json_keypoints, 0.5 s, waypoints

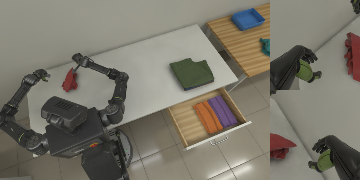R 657 -92 928, 33 2 -94, 84 44 31, 36, tips 15 21 125, 21 72 126, 4 73 125, -12 73 121, -28 75 109. L 604 177 943, 10 0 -100, -99 13 -9, 36, tips 14 -21 125, 21 -72 126, 4 -72 125, -12 -73 121, -28 -75 110. Base. Camera -277 -239 2066, 40 -15 -90, -39 -92 -2
{"right": {"points": [617.2, -94.9, 1041.4, 633.4, -104.8, 919.6, 680.7, -80.0, 936.8], "thumb": [15.3, 21.4, 124.7], "index": [21.1, 72.1, 125.7], "middle": [4.0, 72.9, 125.1], "ring": [-12.0, 73.0, 121.3], "little": [-27.6, 75.4, 108.8]}, "left": {"points": [592.1, 177.2, 1062.6, 576.1, 180.9, 940.5, 631.2, 173.8, 945.8], "thumb": [14.5, -21.4, 124.5], "index": [20.8, -72.3, 125.5], "middle": [3.8, -72.0, 125.3], "ring": [-12.5, -72.9, 121.4], "little": [-27.8, -74.9, 109.7]}, "base": [0.0, 0.0, 0.000]}

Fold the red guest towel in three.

{"right": {"points": [610.1, -94.8, 1046.0, 626.8, -104.7, 924.2, 674.3, -79.8, 941.8], "thumb": [15.4, 21.1, 124.7], "middle": [4.0, 73.2, 124.4], "ring": [-12.1, 72.9, 121.3], "little": [-27.6, 75.2, 108.8]}, "left": {"points": [584.8, 177.3, 1066.9, 569.4, 181.0, 944.7, 624.5, 173.9, 950.3], "thumb": [14.6, -21.1, 124.6], "index": [20.8, -72.5, 125.6], "middle": [3.8, -72.2, 125.4], "ring": [-12.5, -72.8, 121.4], "little": [-27.8, -74.7, 109.7]}, "base": [19.9, -1.0, 0.005]}
